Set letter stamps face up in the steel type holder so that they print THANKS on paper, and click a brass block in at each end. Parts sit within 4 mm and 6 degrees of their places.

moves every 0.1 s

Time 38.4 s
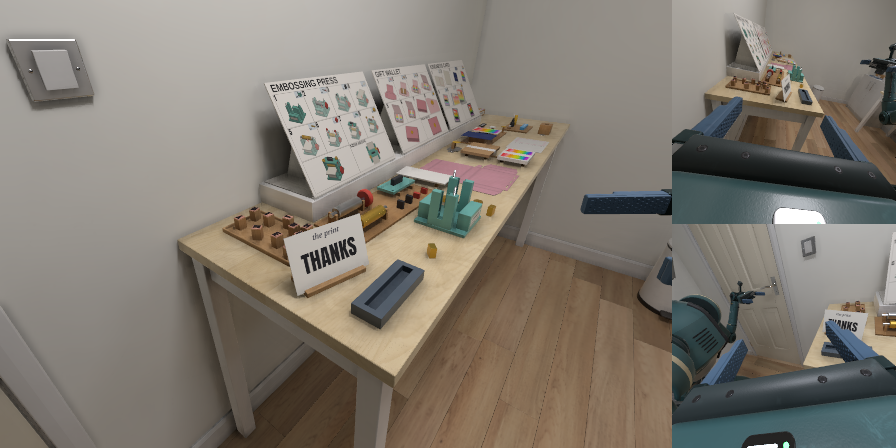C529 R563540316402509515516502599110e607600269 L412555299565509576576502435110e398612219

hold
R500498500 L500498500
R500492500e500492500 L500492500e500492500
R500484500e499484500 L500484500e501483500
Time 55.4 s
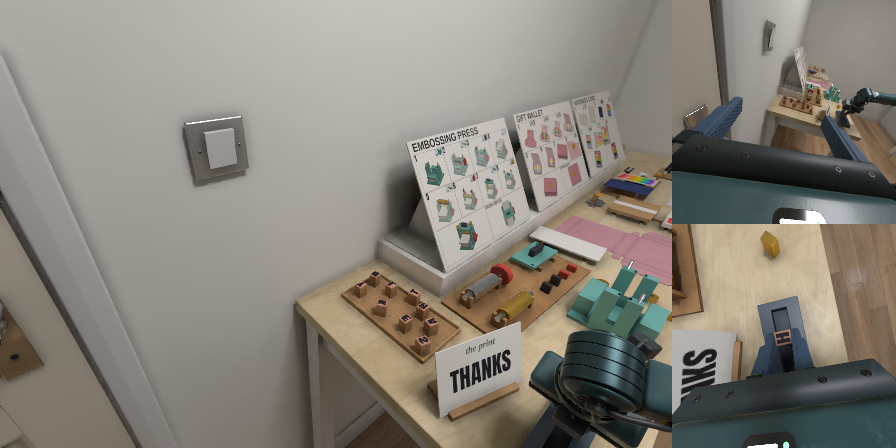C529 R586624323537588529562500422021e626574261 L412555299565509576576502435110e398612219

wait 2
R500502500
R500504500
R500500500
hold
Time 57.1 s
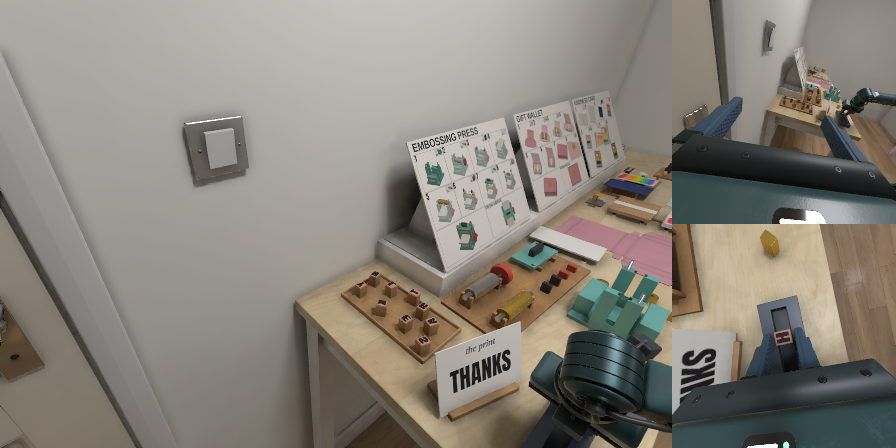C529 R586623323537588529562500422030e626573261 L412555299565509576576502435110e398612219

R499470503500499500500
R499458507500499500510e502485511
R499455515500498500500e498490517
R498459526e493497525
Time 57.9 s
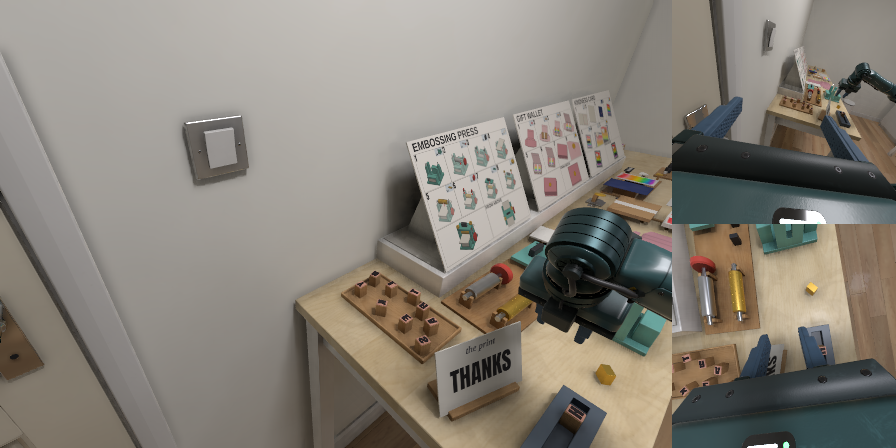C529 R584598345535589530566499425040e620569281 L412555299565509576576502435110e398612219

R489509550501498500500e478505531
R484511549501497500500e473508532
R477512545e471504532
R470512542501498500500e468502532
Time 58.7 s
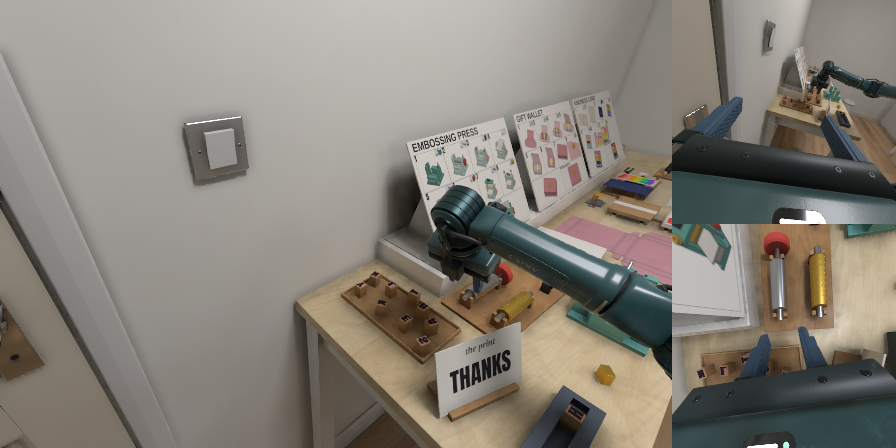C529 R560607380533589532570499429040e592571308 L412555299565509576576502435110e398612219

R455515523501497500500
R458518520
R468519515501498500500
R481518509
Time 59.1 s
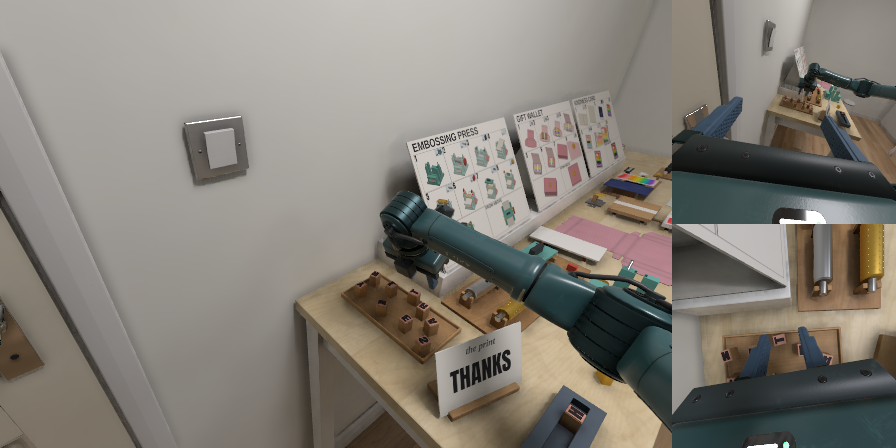C529 R543613389533588534573499431040e576572315 L412555299565509576576502435110e398612219

R492513504
R497506501
hold
hold
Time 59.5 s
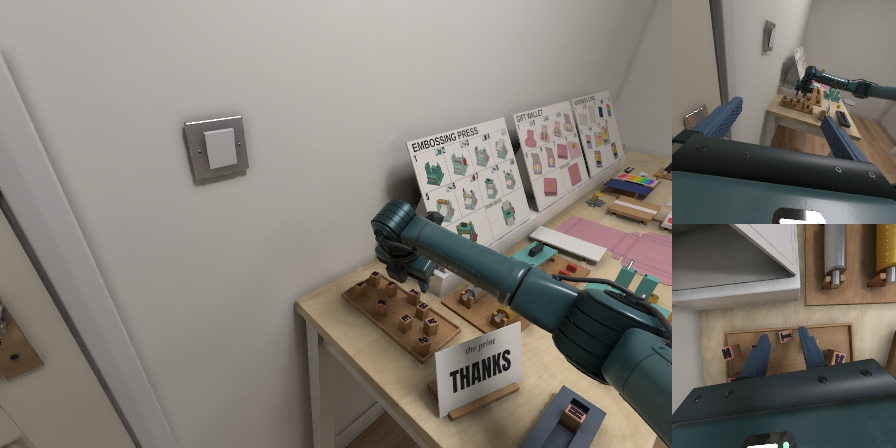C529 R541617390533588534573500431040e573573315 L412555299565509576576502435110e398612219

R500502501500500501488
R504508503500498501500
R506515504500497500500
R505518503
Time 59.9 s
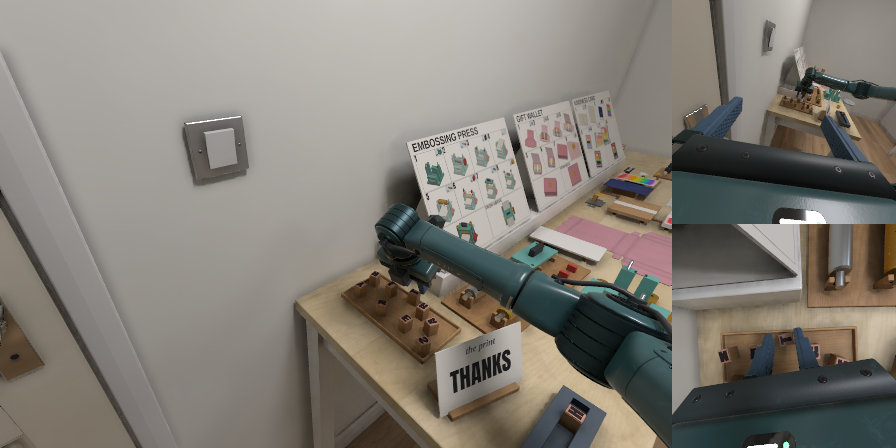C529 R542620391531588535574500433028e574574314 L412555299565509576576502435110e398612219

R501517501500499500500
R500510500
R500504500
hold
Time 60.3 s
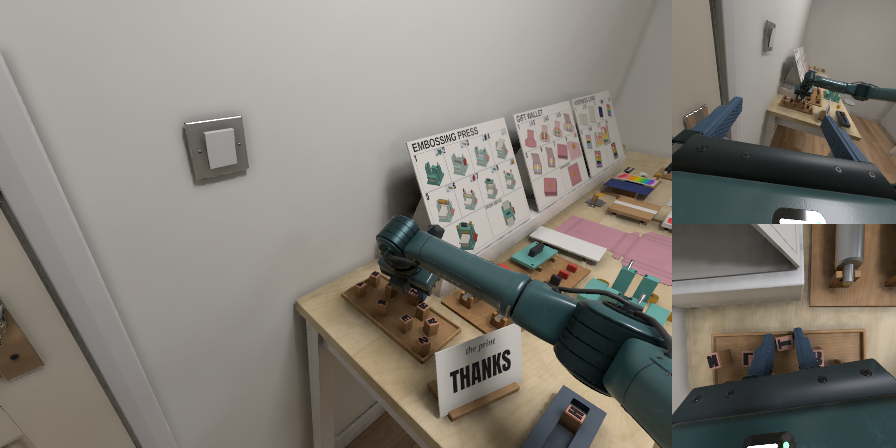C529 R543625391531588535575500434028e574576314 L412555299565509576576502435110e398612219

hold
R500500500500500500484
hold
hold
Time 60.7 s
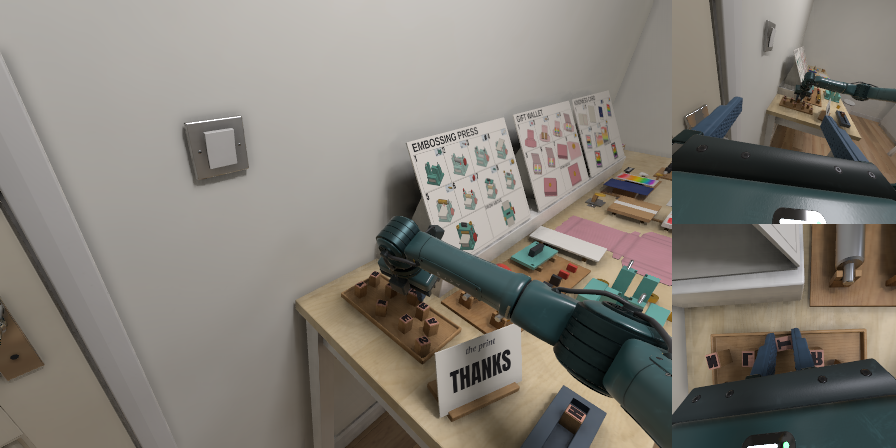C529 R542625391531588535575500434021e574576314 L412555299565509576576502435110e398612219

hold
R500498500
R500490500
R502479499
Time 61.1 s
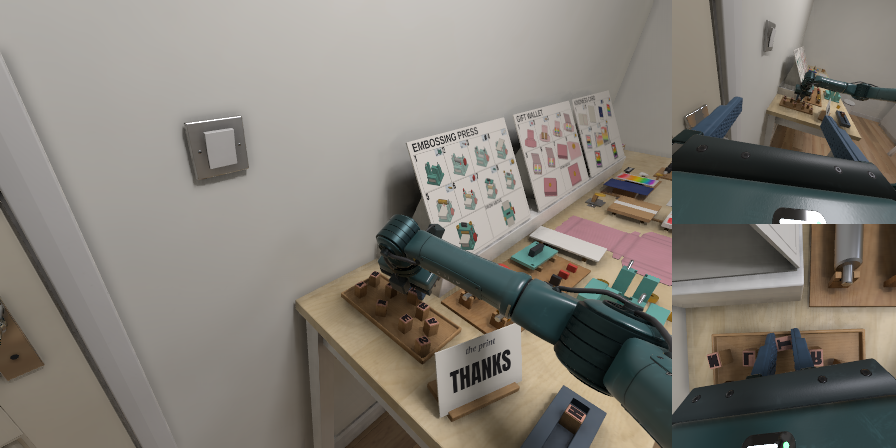C529 R542623391531588535575500434021e574575314 L412555299565509576576502435110e398612219

R509467496500501500500
R517461493
R528465488500502500500
R537474484500503500500
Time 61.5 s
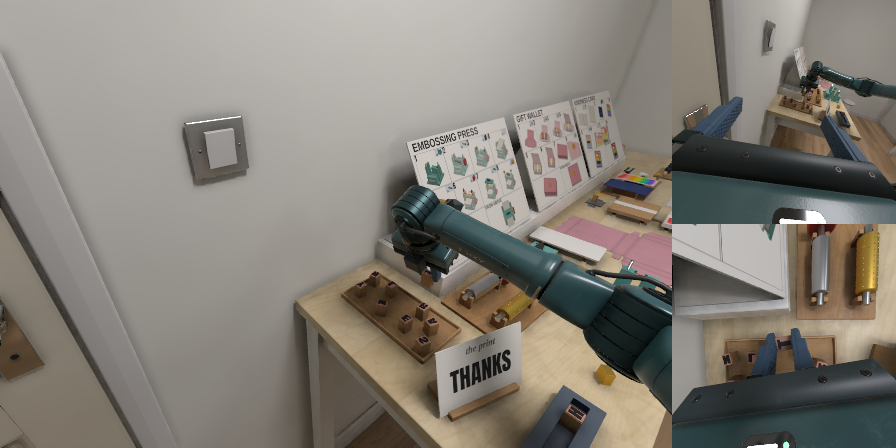C529 R550608388532588535574501433021e583570313 L412555299565509576576502435110e398612219

R543484481499503500500
R545492479499503500500
R544496477500503500500
R542497473500503500500
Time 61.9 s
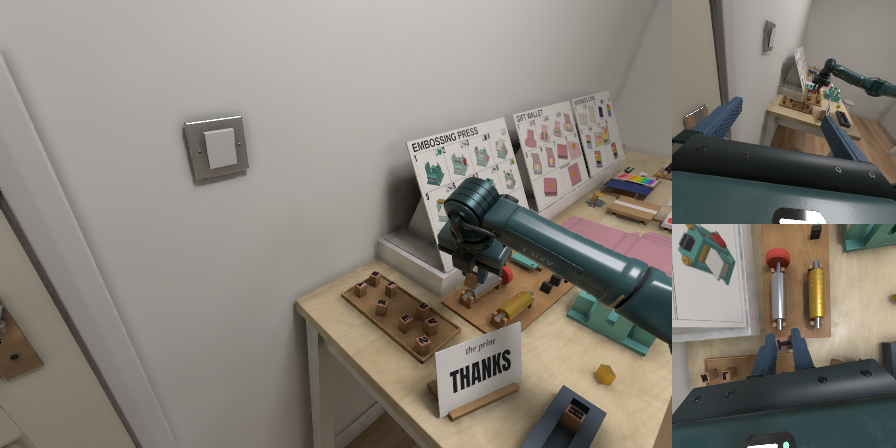C529 R569603379533588534571501430021e599568304 L412555299565509576576502435110e398612219

R538497468499503500500
R533497463499502500500
R527496458500502500500
R521497455500503500500
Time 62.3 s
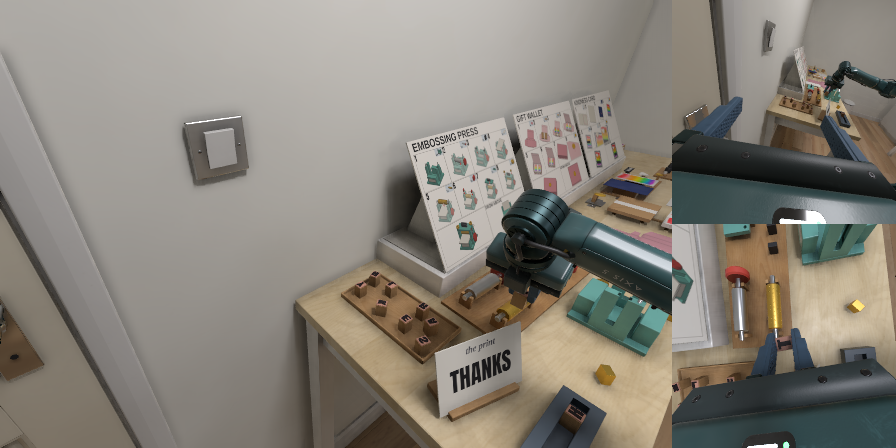C529 R584602363534588533569501427021e615566289 L412555299565509576576502435110e398612219

R515498453499503500500
R510499451499503500500
R508502451499503500500
R507508452499503500500
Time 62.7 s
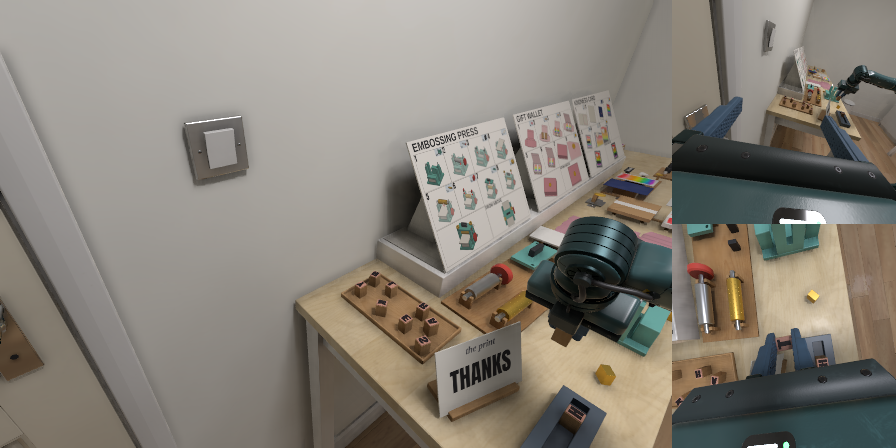C529 R589602341536588531565500424021e625559274 L412555299565509576576502435110e398612219

R505519459499503500500
R504527468
R502526481500501500500
R501518492500501501500
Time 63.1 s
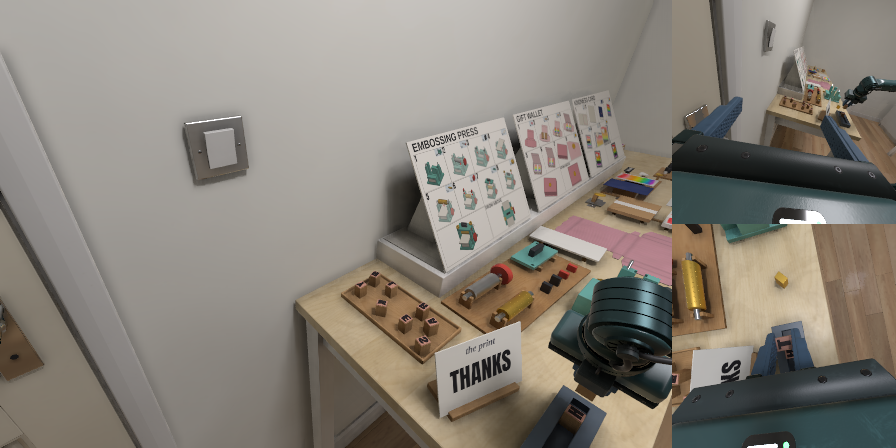C529 R591611327537588530563500422021e629553265 L412555299565509576576502435110e398612219

R500510498
hold
hold
hold
R500501500
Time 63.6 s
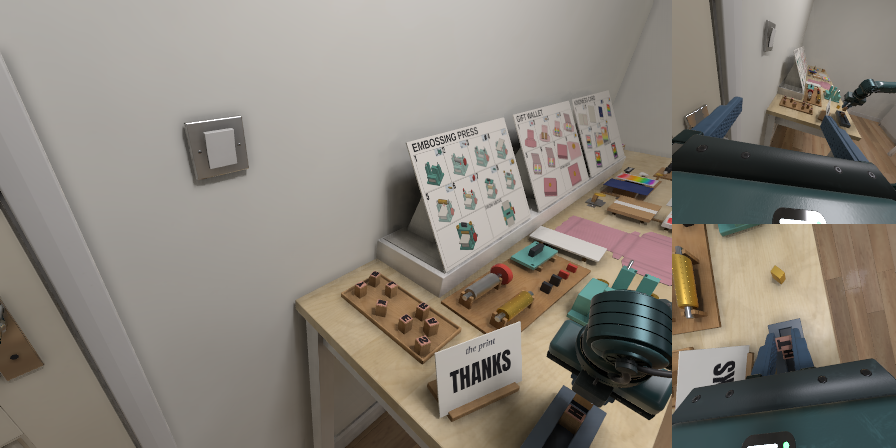C529 R591614327536588529563500422021e629554264 L412555299565509576576502435110e398612219

R500502501
R500504501
R500505500
R500506499
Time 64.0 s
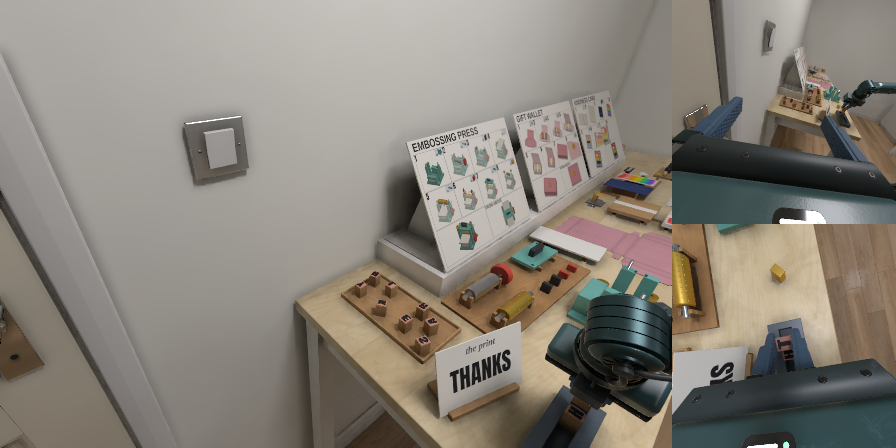C529 R591616327536588529563500422021e629554265 L412555299565509576576502435110e398612219

R500506500
R500505500
R499505500
R499506500
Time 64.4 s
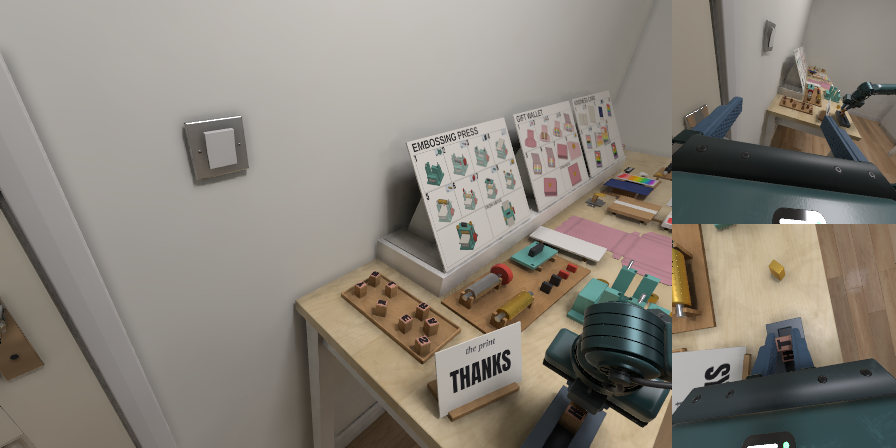C529 R591618327536588529563500422021e629555265 L412555299565509576576502435110e398612219

R500506500
R500505499
R500505499
R499506500
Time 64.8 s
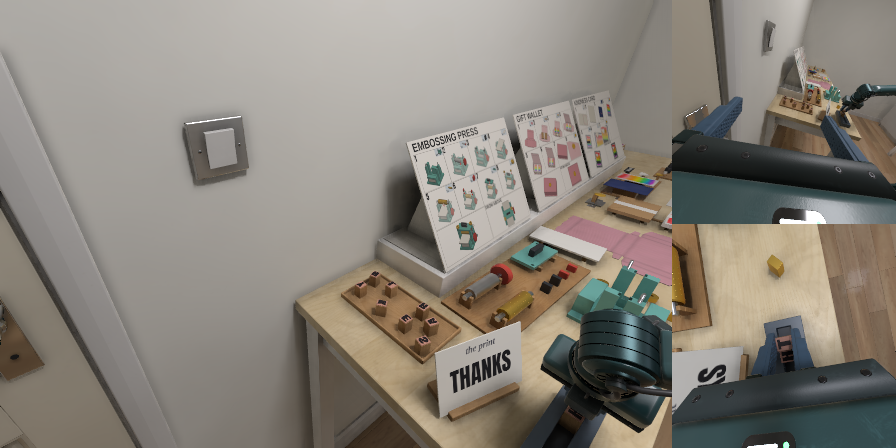C529 R591620327536588529563500422021e629556265 L412555299565509576576502435110e398612219

R500506500
R500506500
R500505500
R500505500
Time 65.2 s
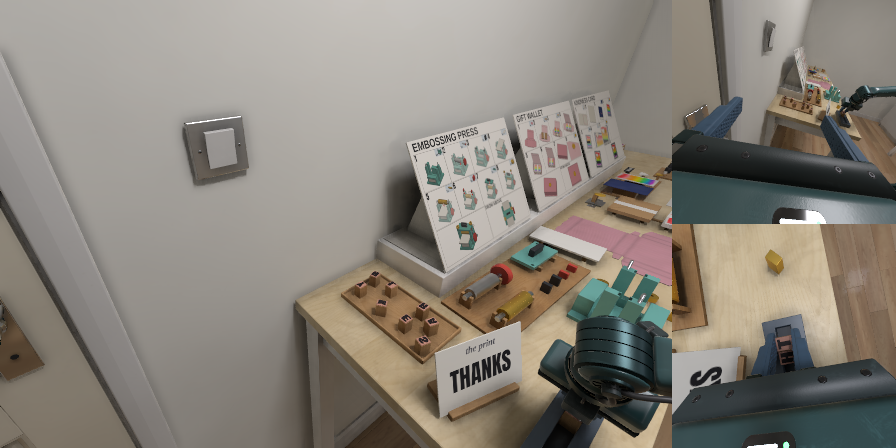C529 R591623327536588529563500422021e629557266 L412555299565509576576502435110e398612219

R499505500
R499503499
hold
hold
R500500500500500500500
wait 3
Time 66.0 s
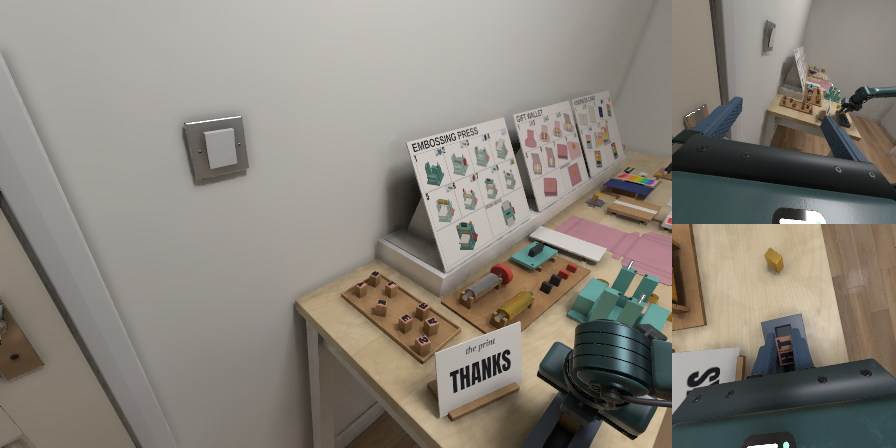C529 R591624327537588530562500422021e629557266 L412555299565509576576502435110e398612219

R500500500500500500514
R500500500500500500509
hold
hold
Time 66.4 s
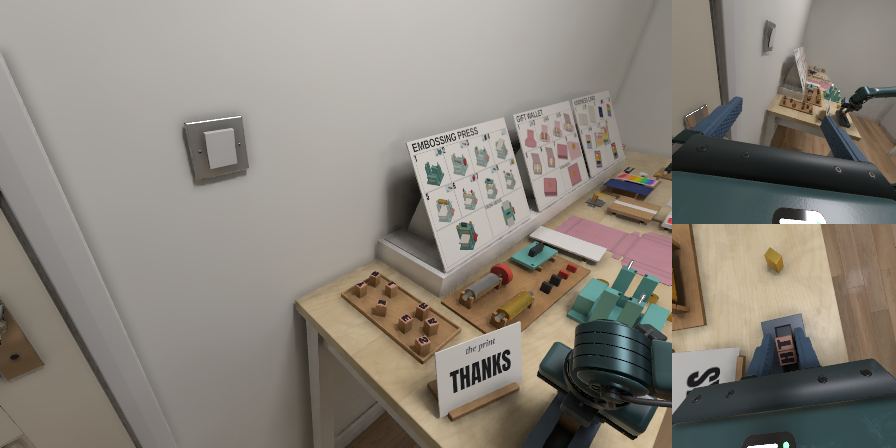C529 R591624327537588530562500422030e629557266 L412555299565509576576502435110e398612219

R500499500
R500492500
R499481501499498500500
R498469502498492501500
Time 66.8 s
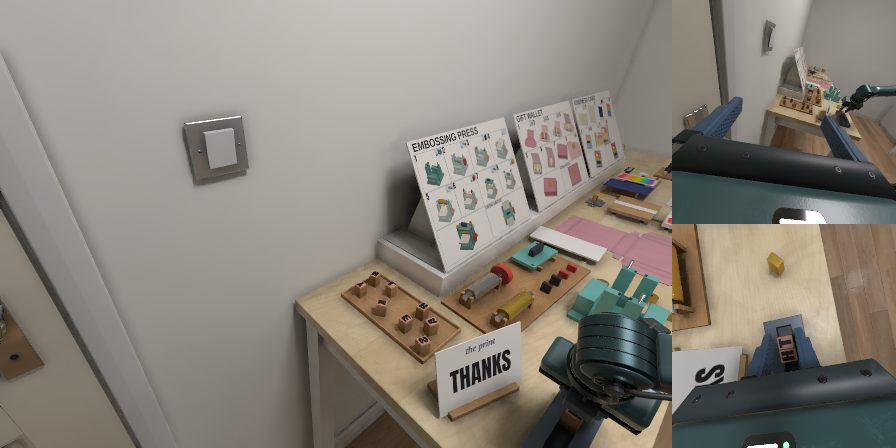C529 R590620327536588530563500423030e629556265 L412555299565509576576502435110e398612219

R496459503498487502510
R492456507498484502500
R488459511497482502500
R481467517497482502500
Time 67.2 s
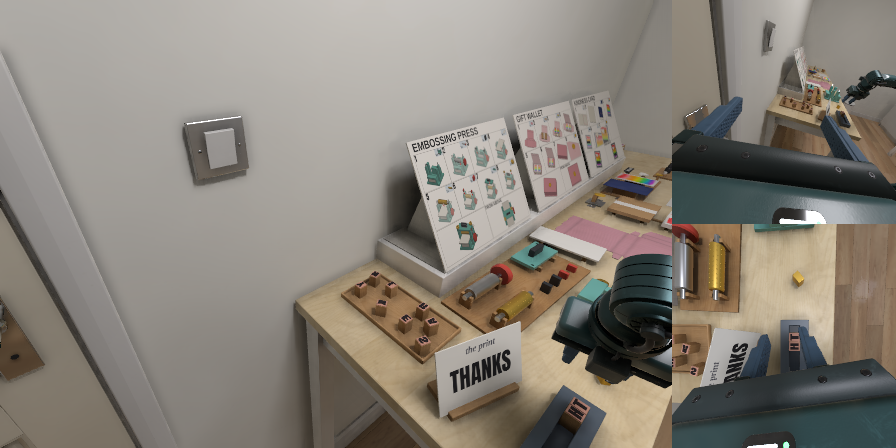C529 R587601330526590534580500440040e630550262 L412555299565509576576502435110e398612219

R475475524497483502500
R471486529497483502500
R468495531497482502500
R466499531497482501500
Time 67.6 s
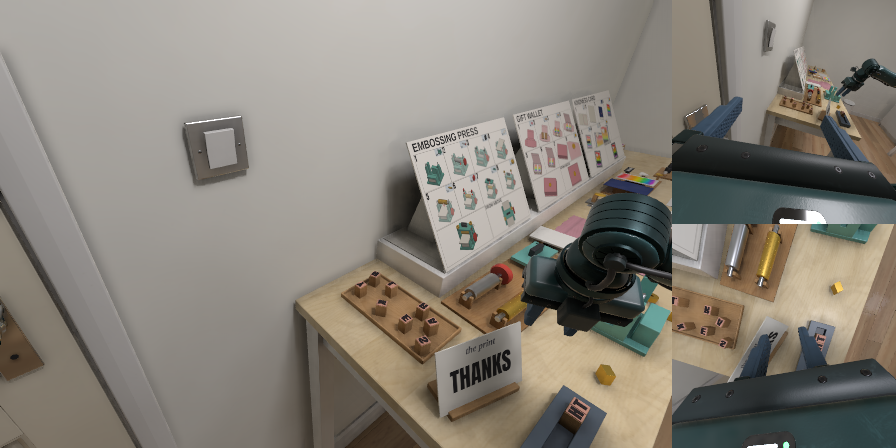C529 R575594341514593535593500463040e625559276 L412555299565509576576502435110e398612219

R466500531497483501500
R466500531497483501500e475511535
R467500531497482501500
R468504530497482500500
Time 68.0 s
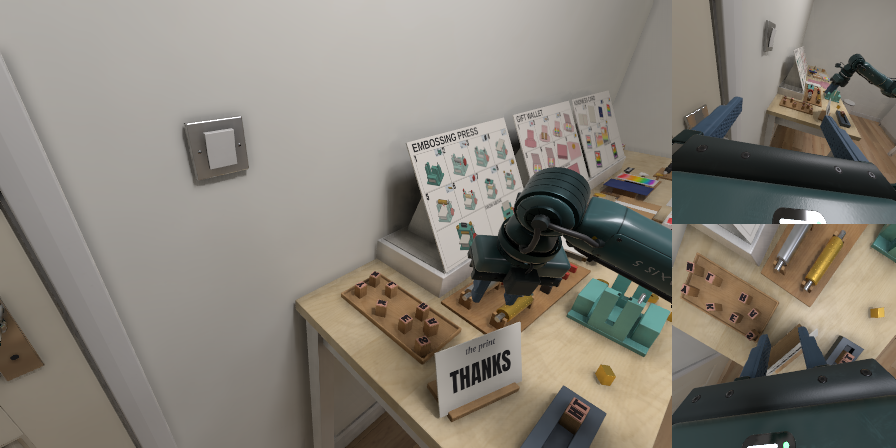C529 R560594355503595532599500490040e613565292 L412555299565509576576502435110e398612219

R469510528497482500500
R473521524497482500500
R480532518497483500500
R487539510497484500500
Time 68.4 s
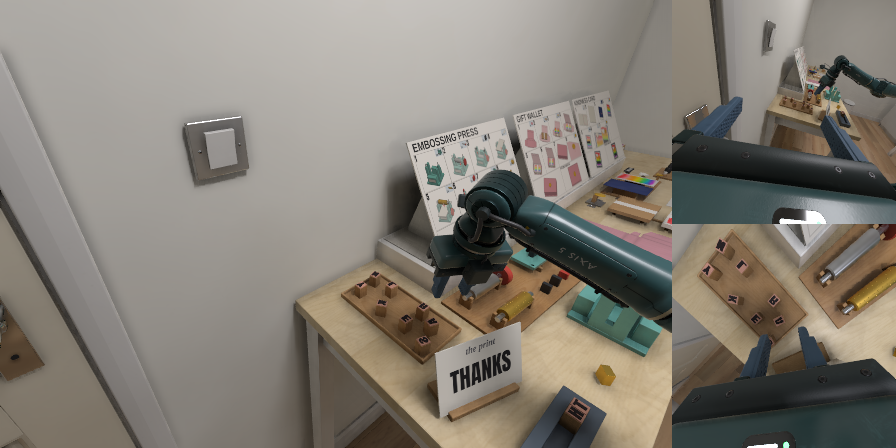C529 R548602366496596527599500517040e603569301 L412556299565509576576502435110e398612219

R493541505498484500500
R497533502499489500500
R499522500499494500500
R500511500
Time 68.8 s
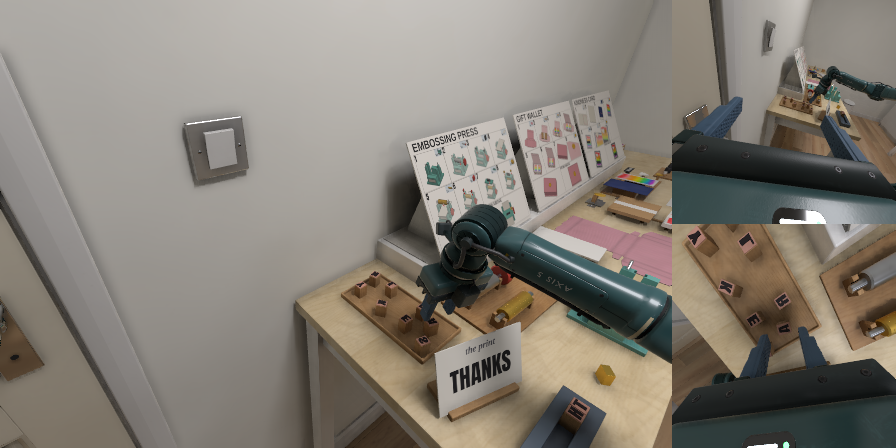C529 R546616367492597523594500534040e602574300 L412556299565509576576502435110e398612219

R500504500500499500500
hold
hold
R500507502500498500488
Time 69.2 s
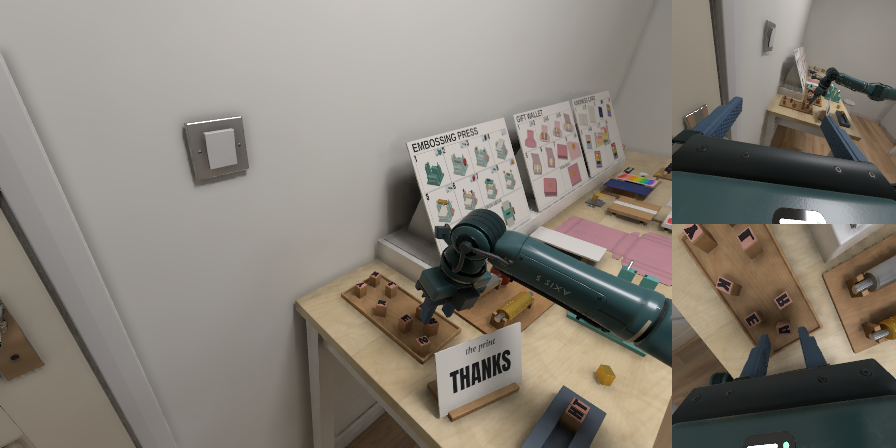C529 R546618367491597523594500535040e602574300 L412556299565509576576502435110e398612219

R500515503500496500500
R499518502500497500500
R499516501
R500510500
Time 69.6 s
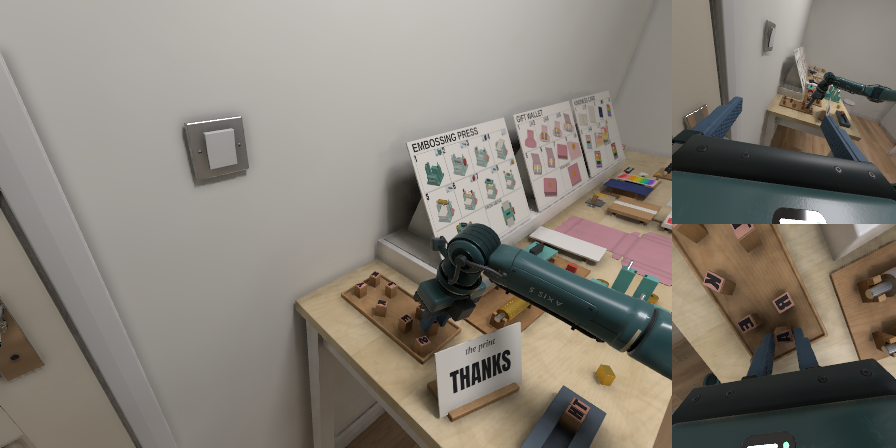C529 R546625368491597522592500538028e601576300 L412556299565509576576502435110e398612219

R500504500
R500501500
hold
R500500500500500500484
hold
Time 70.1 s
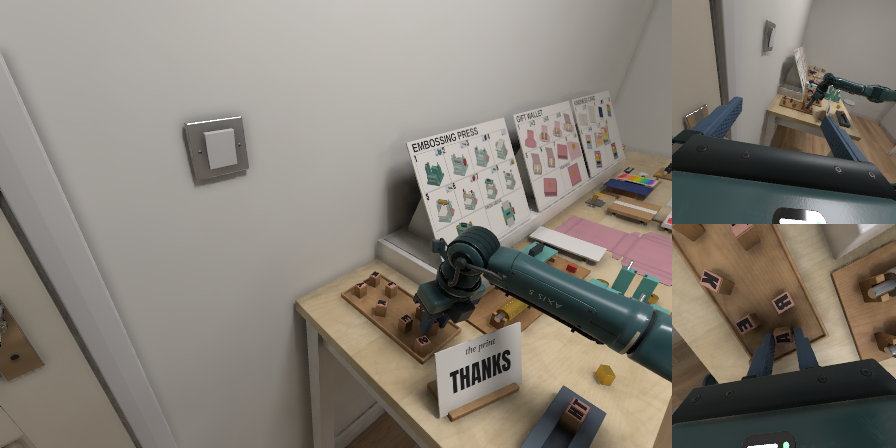C529 R546625368491597522592500538027e601577299 L412556299565509576576502435110e398612219

hold
hold
R500498500
R500489500
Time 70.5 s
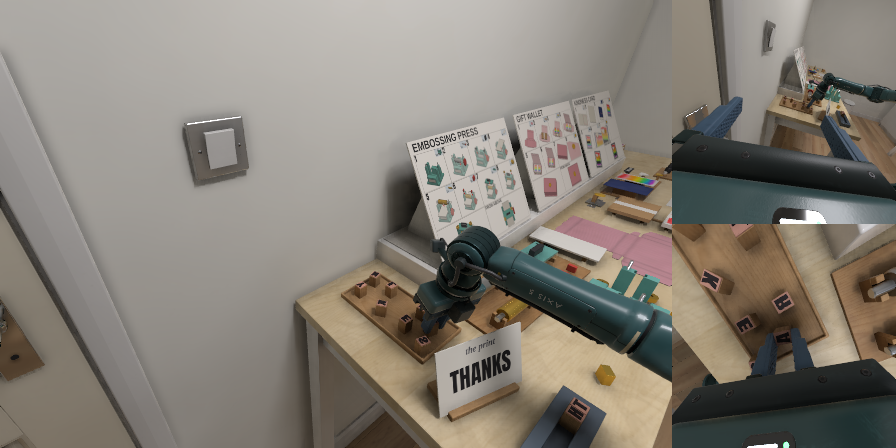C529 R546625368491597522592500538021e601577300 L412556299565509576576502435110e398612219

R500478499500501500500
R502464498500505500500
R504454496500511500500
R507454492500516500500
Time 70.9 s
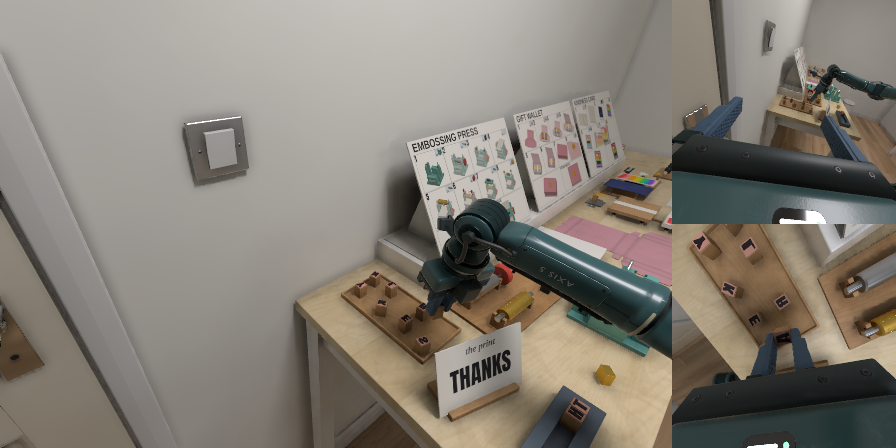C529 R546611367492597523595500530021e602572301 L412556299565509576576502435110e398612219

R510459487500518500500
R515467480499519500500
R520474474499519500500
R524484468500519500500
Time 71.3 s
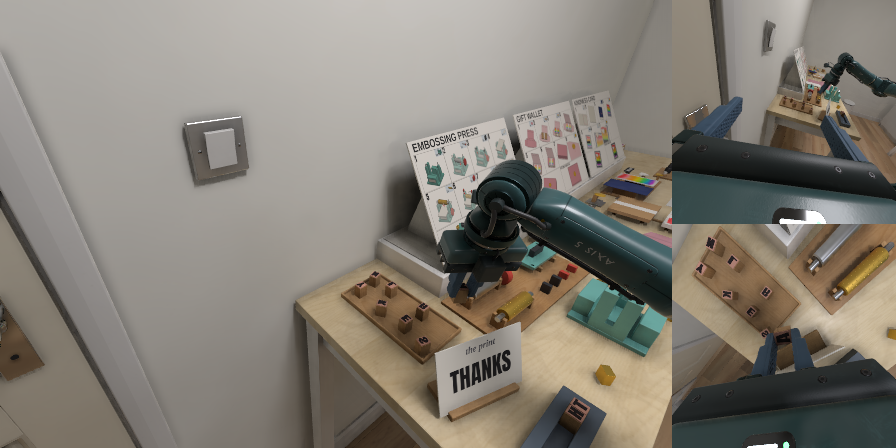C529 R553595359499597524600500502021e607566298 L412556299565509576576502435110e398612219

R526493465500519500500
R527496464499519500500
R527497463499519500500
R526497463499519500500
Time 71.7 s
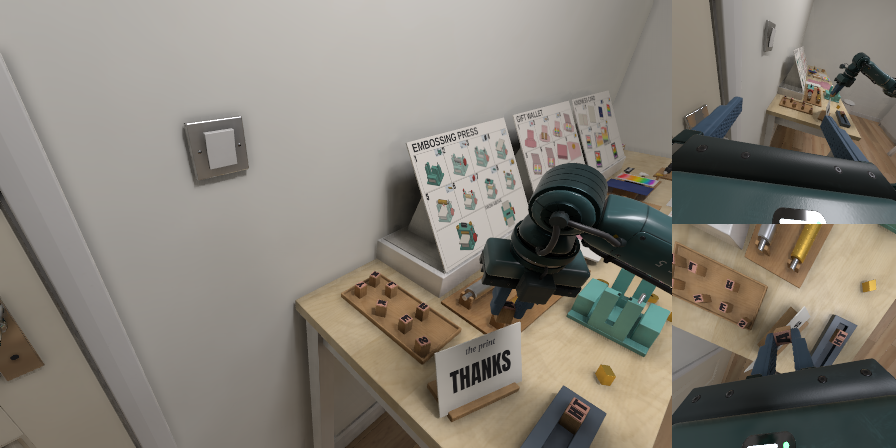C529 R565593343506597524596501473021e618563286 L412556299565509576576502435110e398612219

R526498463499519500500
R526501464499519500500
R525507465499519500500
R521519470499519500500
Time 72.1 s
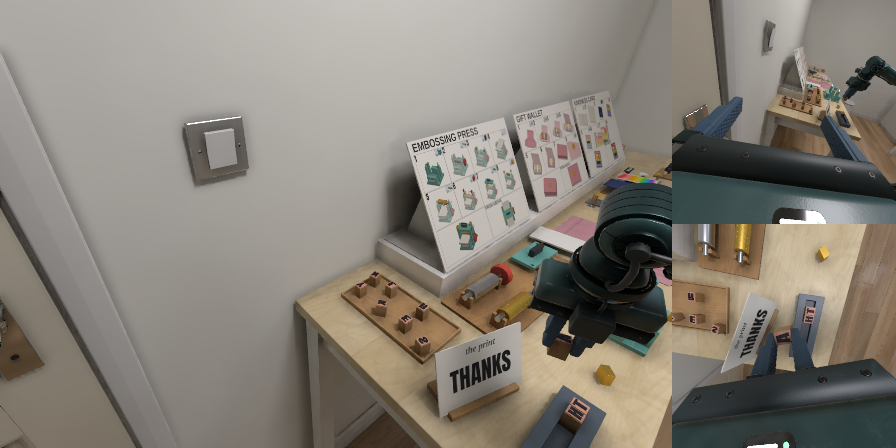C529 R576593327513597521585500447021e627555271 L412555299565509576576502435110e398612219

R517531476500518500500
R511538485500517500500
R507538491500516500500
R503531496500512500500
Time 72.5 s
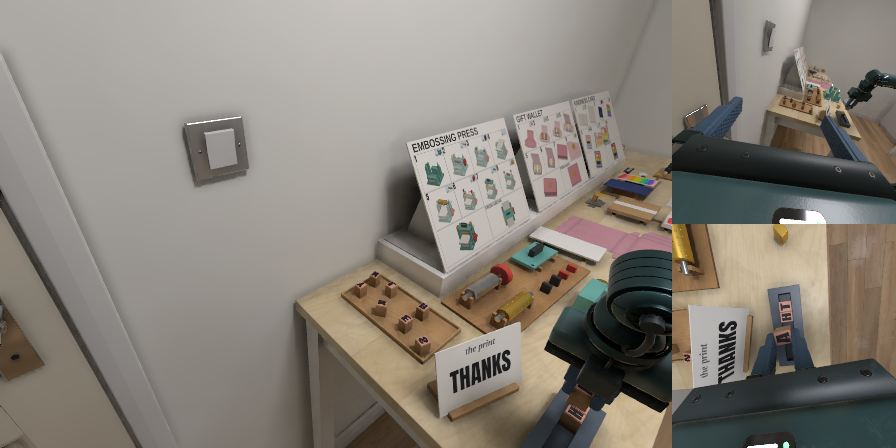C529 R581609320518597516567500426021e630551263 L412555299565509576576502435110e398612219

R501521498500507500500
R500510499
R500503500
hold
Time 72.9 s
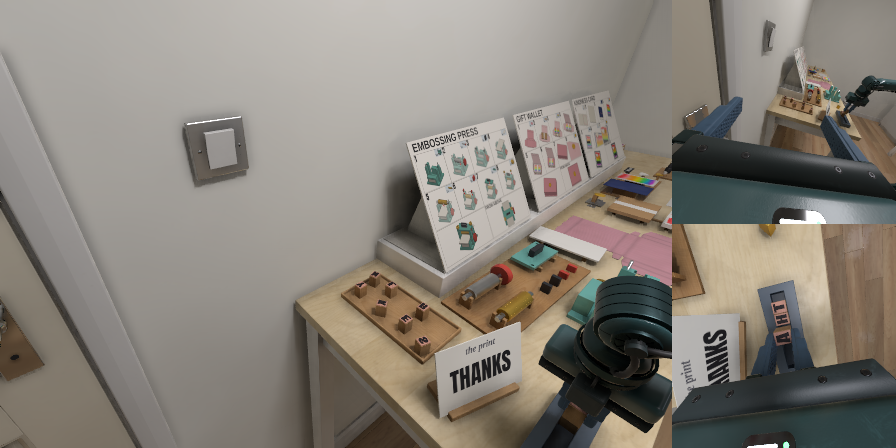C529 R581614319519597515563500422021e630553264 L412556299565509576576502435110e398612219

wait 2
R499501500
R499503500
R500505500
R500506500
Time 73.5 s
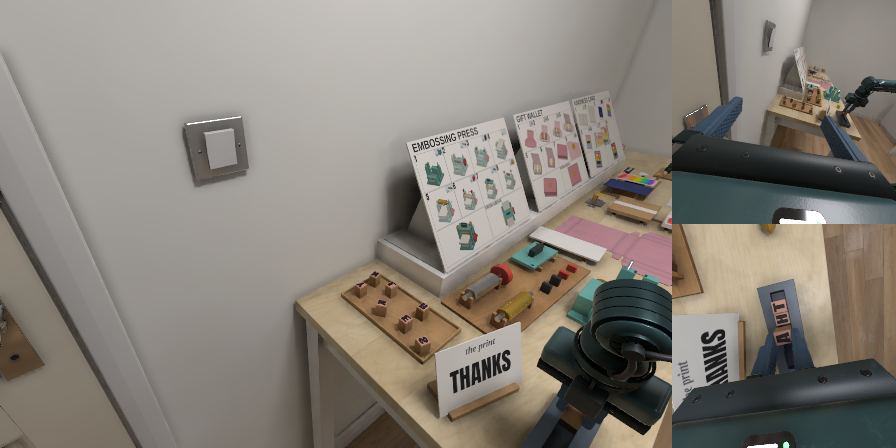C529 R581616319519597515563500422021e630553264 L412556299565509576576502435110e398612219

R500506500
R500506500
R500506500
R500505500
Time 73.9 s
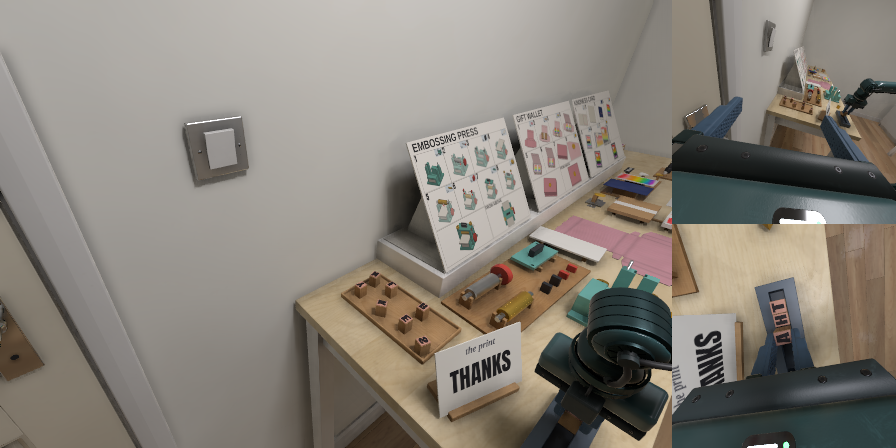C529 R581618319519597515563500422021e629554264 L412556299565509576576502435110e398612219

R501505500
R501506500
R500506501
R500505501
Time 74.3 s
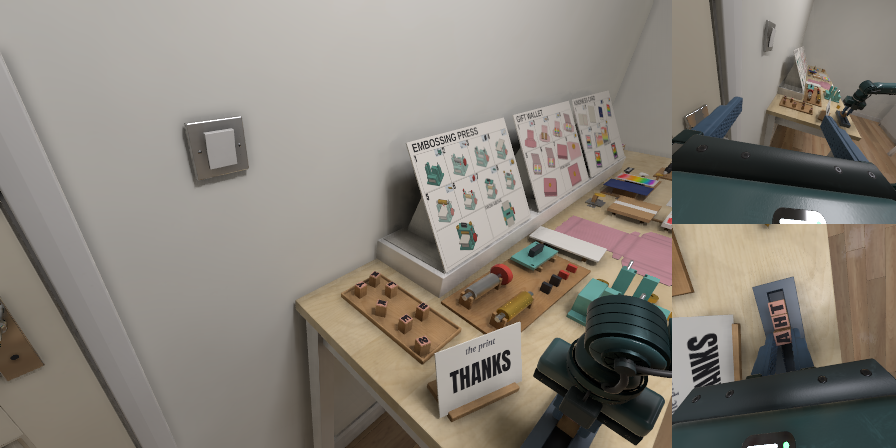C529 R582621319519597515563500422021e629555265 L412555299565509576576502435110e398612219

R500505500
R500506500
R500506500
R500506500
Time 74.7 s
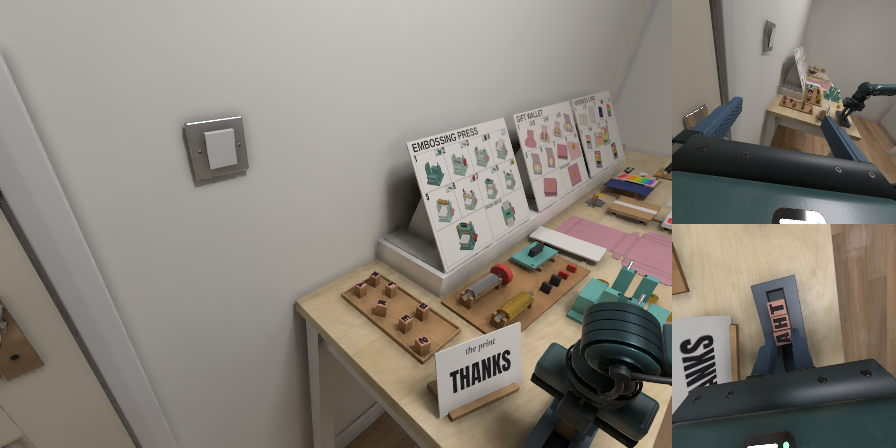C529 R582623319519597515563500422021e629556265 L412556299565509576576502435110e398612219

R500505500
R501504500
R501503500500499500500
hold
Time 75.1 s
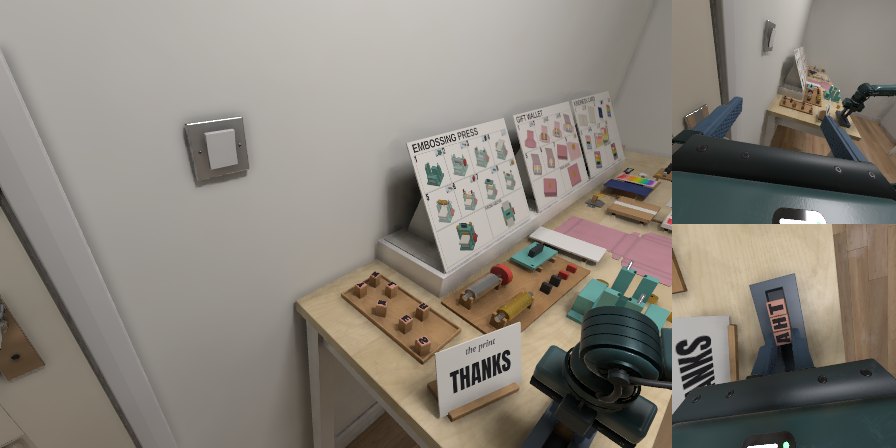C529 R582624320518597516563501422021e629556265 L412556299565509576576502435110e398612219

hold
R500500500
hold
hold
hold
